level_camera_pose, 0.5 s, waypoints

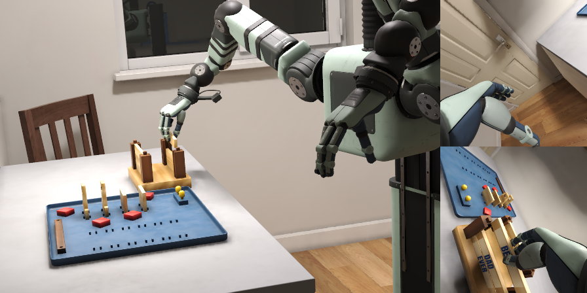R -165 424 2055, -15 99 0, -79 -12 -60, 7, tips 11 32 105, 21 57 107, 3 47 105, -8 34 56. L 177 287 1104, 0 100 0, 86 0 50, 81, tips 13 10 103, 18 -89 104, 3 -89 105, -11 -90 102. Base. Camera 554, -1 22 98, 100 7 0
R459606764485599500421488440007t500500500i500500500m500500500r500500500 L544572526500600500586500550081t500500500i500500500m500500500r500500500 B500500500

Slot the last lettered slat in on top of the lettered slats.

R459607764489599504422494438000t498508498i500499500m501493497r500500499
